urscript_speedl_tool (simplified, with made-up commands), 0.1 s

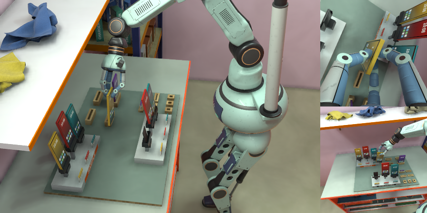R -192 977 1268, -15 79 -60, -98 -3 20, 9, tips 0 -11 147, 11 7 147, -11 8 147. Base. Camera 1231, 0 63 77, 100 0 0

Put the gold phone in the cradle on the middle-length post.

speedl(in_tool([0.141, -0.180, 0.000, 0.13, -0.01, 0.06]), a=5)
rq_move(255)
set_thumb([0.000, 0.000, 0.000])
set_index([0.000, 0.000, 0.000])
set_middle([0.000, 0.000, 0.000])
set_base([0.000, 0.000, 0.00])
